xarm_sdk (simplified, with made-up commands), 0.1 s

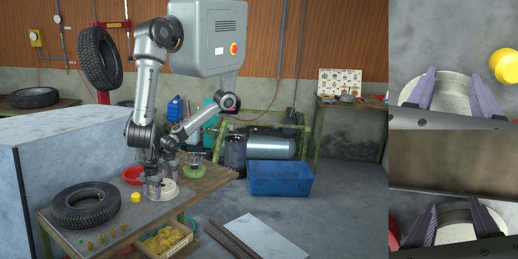R 239 0 29, 0 0 -100, -97 -26 0, 50. L 196 162 28, 0 0 -100, 96 26 0, 50. Base. Camera -775 984 837, 61 -71 -35, -76 -65 -1
right.set_servo_cartesian([239.5, -0.3, 28.6, 179.9, -0.1, -74.9])
right.set_gripper_position(453)
left.set_servo_cartesian([195.8, 162.1, 28.0, -179.9, -0.3, 105.3])
left.set_gripper_position(456)
base.move(0.0, 0.0, 0.0)

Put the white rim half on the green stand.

right.set_servo_cartesian([238.5, 5.7, 29.1, 180.1, 0.3, -74.9])
right.set_gripper_position(451)
left.set_servo_cartesian([197.0, 156.4, 28.1, -179.8, 0.0, 105.2])
left.set_gripper_position(455)
